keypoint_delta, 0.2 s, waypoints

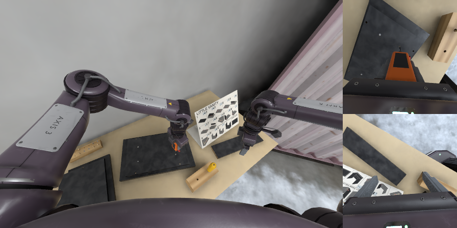R 381 567 271, 16 98 -8, -44 0 -90, 110. L 27 606 283, -2 100 -1, 60 1 -80, 42. Base. Head 0 50. Camera 1572, 0 77 64, 100 0 0

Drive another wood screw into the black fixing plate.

R500500501500501500500501500 L498512499495499506507500490 B500500500
